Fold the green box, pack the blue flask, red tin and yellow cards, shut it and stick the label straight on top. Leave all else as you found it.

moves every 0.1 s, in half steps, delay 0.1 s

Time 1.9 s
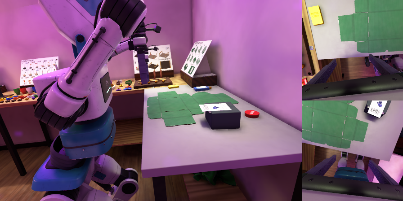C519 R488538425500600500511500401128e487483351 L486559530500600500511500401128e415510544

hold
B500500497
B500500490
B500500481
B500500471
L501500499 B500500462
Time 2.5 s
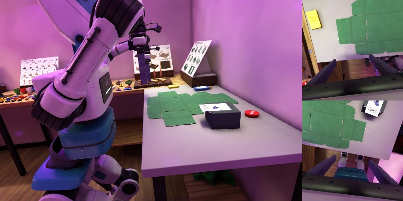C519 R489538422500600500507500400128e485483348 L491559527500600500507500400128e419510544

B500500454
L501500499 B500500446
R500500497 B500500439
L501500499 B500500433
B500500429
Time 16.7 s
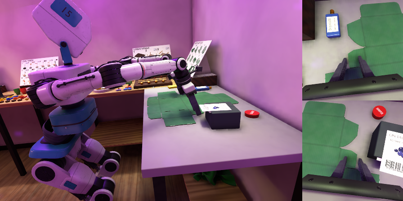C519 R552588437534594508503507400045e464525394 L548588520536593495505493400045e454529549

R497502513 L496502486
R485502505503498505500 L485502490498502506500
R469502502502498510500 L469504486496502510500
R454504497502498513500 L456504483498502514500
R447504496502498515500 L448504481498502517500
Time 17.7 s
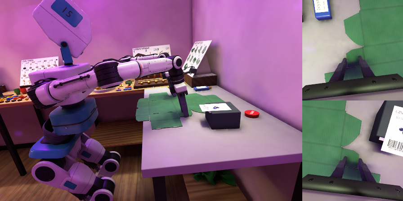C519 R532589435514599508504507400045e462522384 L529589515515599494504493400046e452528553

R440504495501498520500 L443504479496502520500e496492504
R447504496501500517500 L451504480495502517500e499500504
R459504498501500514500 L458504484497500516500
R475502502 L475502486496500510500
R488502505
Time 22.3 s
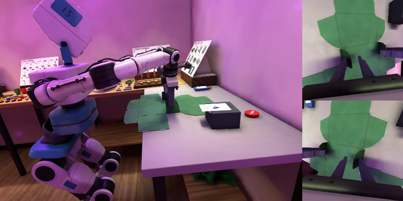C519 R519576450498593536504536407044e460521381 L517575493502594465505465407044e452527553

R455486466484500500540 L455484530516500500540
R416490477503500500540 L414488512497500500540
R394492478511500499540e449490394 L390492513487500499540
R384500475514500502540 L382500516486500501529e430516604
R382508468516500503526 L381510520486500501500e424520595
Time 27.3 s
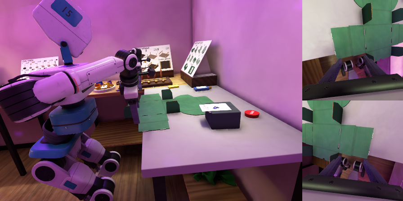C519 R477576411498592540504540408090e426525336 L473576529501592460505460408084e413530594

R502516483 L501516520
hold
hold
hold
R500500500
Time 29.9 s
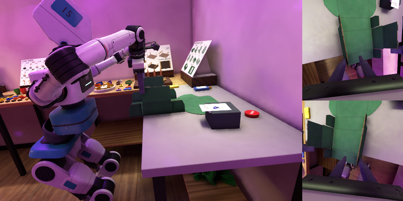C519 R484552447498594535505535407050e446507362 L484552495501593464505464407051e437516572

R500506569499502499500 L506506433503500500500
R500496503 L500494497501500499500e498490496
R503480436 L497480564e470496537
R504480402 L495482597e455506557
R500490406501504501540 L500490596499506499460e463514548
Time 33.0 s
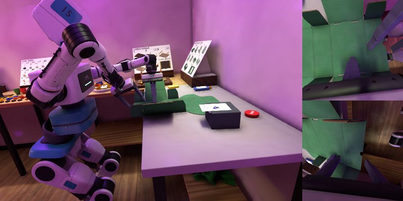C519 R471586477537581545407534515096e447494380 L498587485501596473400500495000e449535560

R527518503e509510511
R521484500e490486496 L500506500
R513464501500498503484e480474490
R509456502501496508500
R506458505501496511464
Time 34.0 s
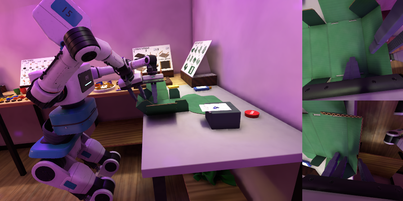C519 R478577480519587546402518507025e450498378 L499588486502596473400501495000e449536560

R523488504501490520475
R520492504500490521500
R514498502500490521500
R503502503500492516500
hold
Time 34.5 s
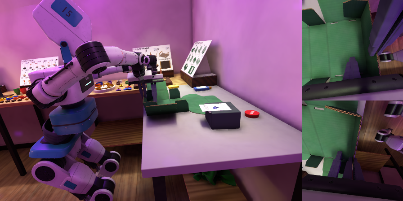C519 R483575480501588547400502498005e455507378 L498588486501596473400500495000e449536560

hold
hold
R507506501
R517506502 L503500500500500500540
R511506502 L517466507504500498540e502474491
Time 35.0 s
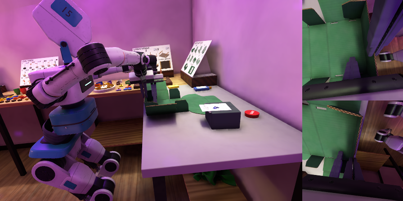C519 R484574480500588547400502497003e455508379 L498588486501596473400500495000e449536560

R504506501 L535428518508500497540e508450475
L556420528510500495540e513452464
L573436535510500495540e514458454
L585454543511500494540
L589466544511500494540
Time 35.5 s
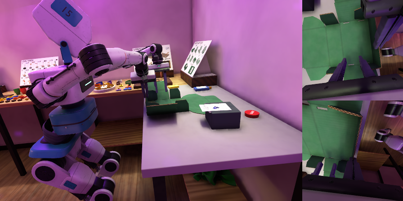C519 R485574480500588547400501498003e456509380 L515571494505598481400504495068e453524549

L588486543511500494528
L581508542511500494500
L553530528508500494500
L519548512
L503558503
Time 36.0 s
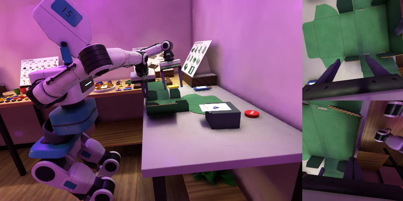C519 R485574480499588547400501498003e456509380 L530573502508599487400508496096e456523535

L499558501
L487540499e496514531
L479514500
L479492500
L480484498
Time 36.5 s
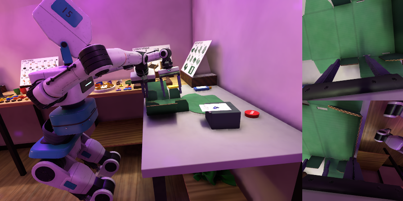C519 R485574480499588547400500497003e456509380 L527582502510599488401509496097e455528543

L479476497499500504500
L474470496499502507500
L467470495501502508500
L461474495501500508500
L459478495499500510500
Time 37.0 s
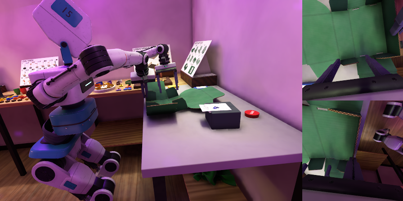C519 R484574481497588547400499495003e456510380 L522575501508599488400507496098e454525546

L454482494501502511500
L451490495499502513500
L449496495499502513491
L449504498
L452512497499500510478
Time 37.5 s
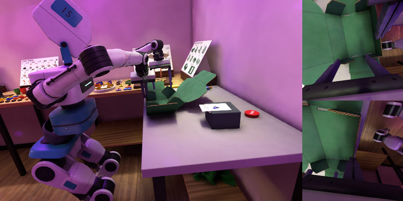C519 R484574481497588547400499495003e456510380 L511568500504599488400504497098e451522552

L459518498499500510500e491504522
L466522499499500510483
L473524500
L477522501
L486520501
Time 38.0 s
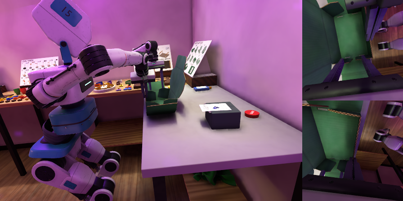C519 R484574481497588547400499495003e456509380 L502570500503599487400503497068e448523558

hold
hold
hold
R503502500
R503500500500504500527
R503500500
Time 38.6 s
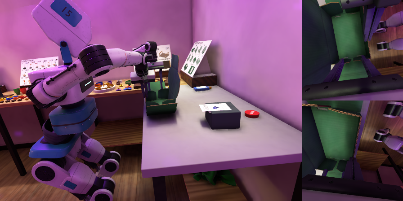C519 R484574481498588547400500496003e456509380 L501570500502599487400501497068e448523559

R503500500
L501512501502500504500
hold
hold
R501496501
R500474500
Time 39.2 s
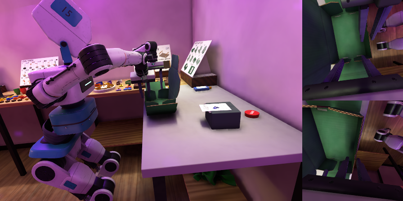C519 R485574481499588547400500497030e456509380 L501570500502599488400501497068e448523559

R501450496500500500540
R511436464500496497500e480476477
R518432431500488494500
R525442408502474486500
R528456396503458476500
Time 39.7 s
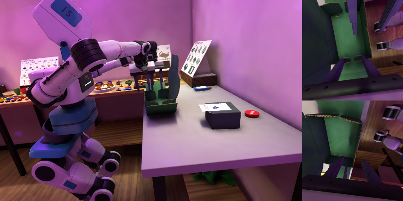C519 R486561473499588547400503494070e452505374 L501570500501599488400501497068e448523559

R529470389504450471500
R530476388504450471500e469530433
R531484386504450471500e468526442
R531490386504450471500
R532500385502450470500
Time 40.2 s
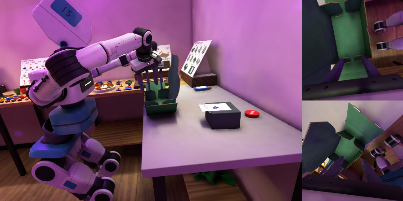C519 R494551443501586551416529453070e444512355 L501570500501599488400501497068e448523559

R534508386502450470500
R533518387504450471500
R533528390504450471500
R532546397502450470500e489528482
R531564410502450470500e492530488
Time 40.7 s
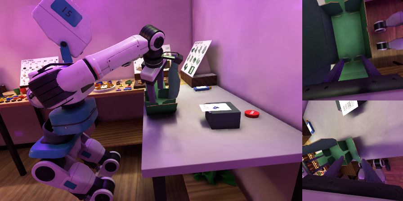C519 R503555409499583556463552423070e437524345 L501570500501599488400501497068e448523559

R525586442502454470500e496538489
R517596475502460470500e496540489
R509564492500476482500
R504522498500492494500
hold
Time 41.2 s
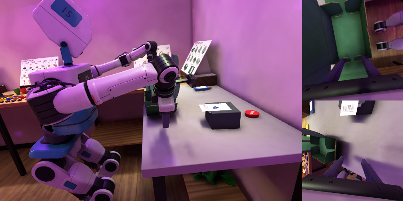C519 R507574398498582558501558418070e436531343 L501570500501599488400501497068e448523559

hold
R498510536500496500500
R496514568500494500500
R497488570
R499458555
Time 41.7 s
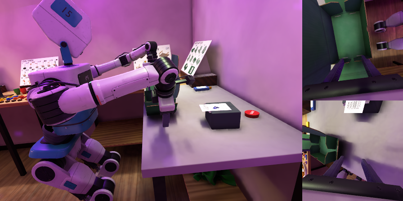C519 R507575405497582557504558418070e438532344 L501570500501599488400501497068e448523558

R498448554
R498456560
R497464567500498500500e519474524
R497470570
R497480572
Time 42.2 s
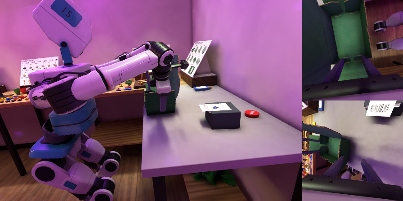C519 R506564421497582557505557418070e443526350 L501570500501599488400501497068e448523558

R497490572
R497504564
R498518554
R498532544
R499538537
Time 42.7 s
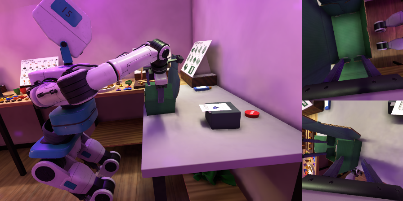C519 R505562439497582557505557418070e449524357 L501570500501599488400501497068e448523558

R499536526
R501530514499500501460
R500520506499500501460
R503512500500500500460
hold
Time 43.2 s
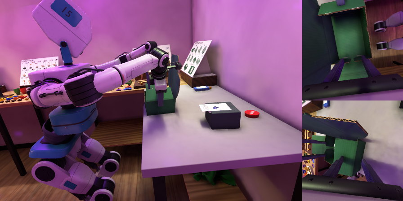C519 R505569446497582558505558419070e451527359 L501570500501599488400501497068e448523559

R501506496497500500480
hold
R501508499494500500500
R501514501470502495500
R500522503445506486500e521432558
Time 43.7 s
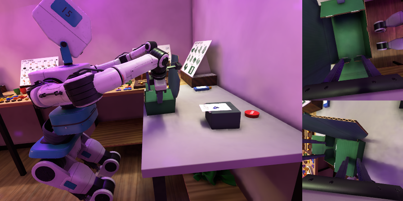C519 R505569446497582557505557418030e451527359 L501570500501599488400501497068e448523559

R500524503437508474500e514424560
R500526500441508464503
R499532499443508455500
R496534496444504448500
R497528492445496444500
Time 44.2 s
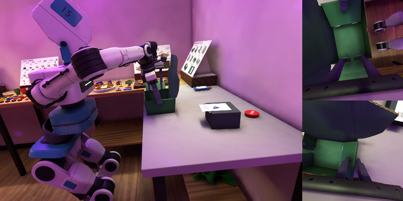C519 R504575447531595504506502400034e454506377 L501570500501599488400500497067e448523558

R498520487451492446491
R501512487470494468500
R501504490488498489467
hold
hold
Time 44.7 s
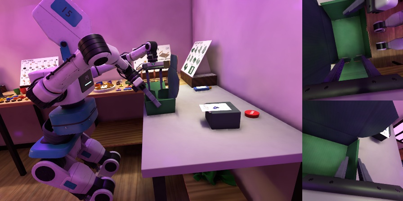C519 R503578445559578481506473404029e454501387 L501570500500599488400500497067e448523558

R501506499
R503506500499502501500
R503506500506502502500
R503506500516500503500
R501506499521500503500
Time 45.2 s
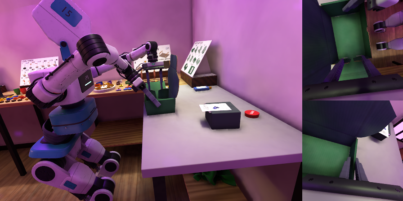C519 R503577444559579484505477403016e454502384 L501570500500599488400500497068e449523558

R501506499521500503500
R503506500521502503500
R503506500519502503500
R501504499509500502500
R501504499501500501500
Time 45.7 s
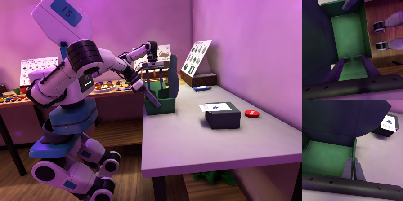C519 R504578445558582503506499400009e451506371 L501570500500599488400500497068e448523558

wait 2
R501512499501500501505
R501518499
R501524499
R501530499
R501530499500498503505
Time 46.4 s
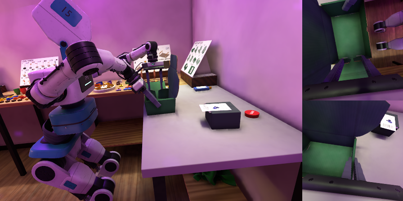C519 R504578445558581503505500400009e451507371 L501570500501599488400500497068e449523558

R501528499
hold
R501522499500500503511
hold
R503498500499498504500
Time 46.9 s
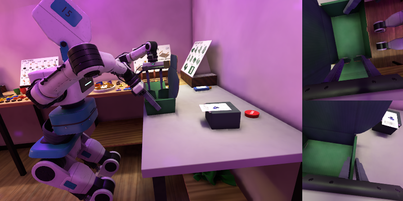C519 R503582445558582503505500400020e452508371 L501570500500599488400500497068e448523558

R507466501498500520500
R511436502497502537500
R514424502495500549500
R516428500495500551500
R514456491493500550500
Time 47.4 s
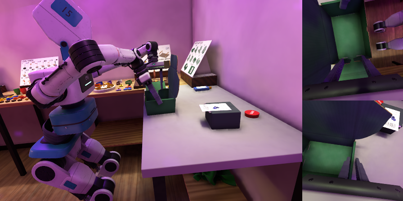C519 R506569445531595500505498400020e454504379 L501570500500599488400500497068e449523558

R512488484490500542500
R508510485493500523500
R502522494
R501526499
R501526499
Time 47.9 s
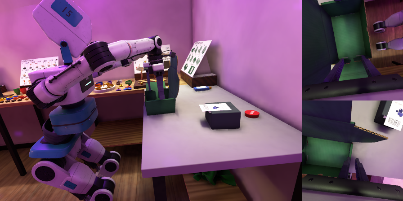C519 R508568442507600495506495400020e457507387 L501570500500599488400499497068e449523558

R501524499
R501530499
hold
R503530497
hold
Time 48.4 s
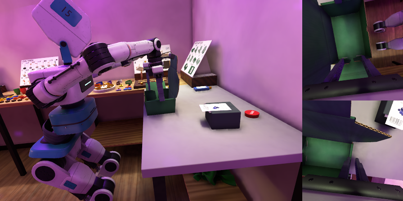C519 R508569443508600496506496400020e457508385 L501570500500599488400500497068e449523558

hold
hold
hold
hold
hold
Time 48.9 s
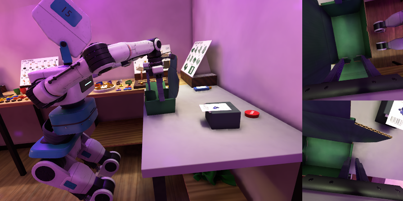C519 R508569443508600497506496400020e457508385 L501570500500599488400500497067e449523558

hold
hold
R503528497
hold
hold
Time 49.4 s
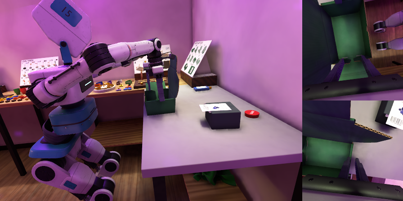C519 R508569443507600497506496400020e457508385 L501570500500599488400500497067e449523558

R503520497 L499504499
R503512497e499494504 L499496499
R503510497 L500478497
L503454503499498501503
L499434523496488504500
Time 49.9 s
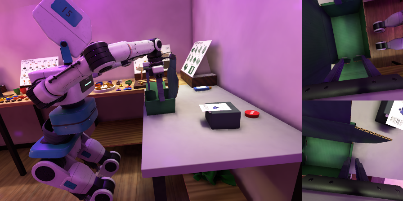C519 R508569443507600496506495400020e457507386 L500568500500599488400500497068e449522558

L493424547492474509500
L489432573487454518500e467462535
L489450589483436525500e459470546
L492470600482428527500
L494490604481428528500
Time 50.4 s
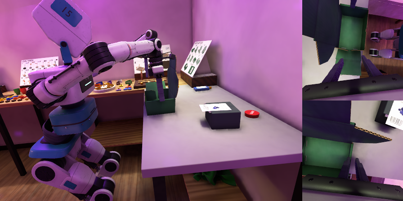C519 R508569442507600496506495400020e457507386 L498551515494597477408486464071e442514564

L498512602481428528500
L501530599482428527500
L504552589482428527500e458534554
L506572575482428527500
L508588542482428527500
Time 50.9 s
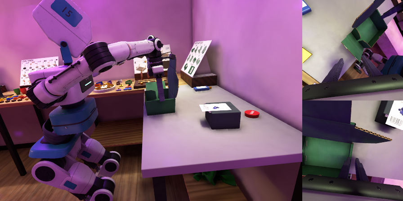C519 R508569442507600496506495400020e457507386 L497555542493589454458456421071e432522579

L509592514483432525500
L504558501488458516500
L503520500496486504500
hold
hold
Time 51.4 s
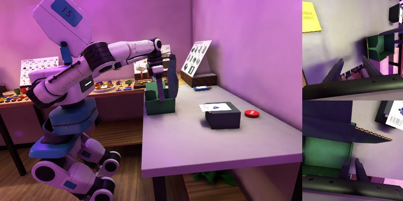C519 R508569443507600496506495400020e457507386 L499572547503582442505442418071e423532588

hold
L500500500
L502506480
L504514447
L506504433
L506476439e512482489
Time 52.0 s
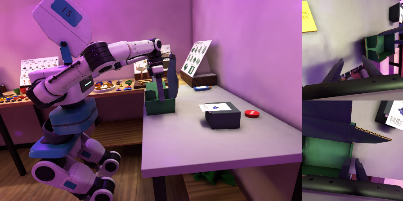C519 R508569443507600496506495400020e457507386 L499574540503582443505443418071e424532587

L505456446
L505456443
L505464440
L506470436
L506478433
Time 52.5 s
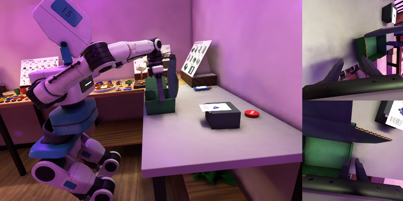C519 R508569442507600496506495400020e457507386 L500564526503582443505443418071e428527584

L506486430
L504496435
L503510442e516496485
L504524450e513500488
L503534460
